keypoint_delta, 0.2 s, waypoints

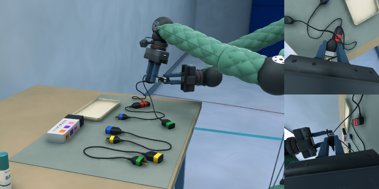R 109 338 1324, -97 0 -24, 0 100 0, 17. L 41 328 1285, -22 97 -13, -49 1 87, 29. Camera 458, 1 29 96, 100 -2 0

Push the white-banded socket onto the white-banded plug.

R507502515499516499499483499 L504487495513500475485500526
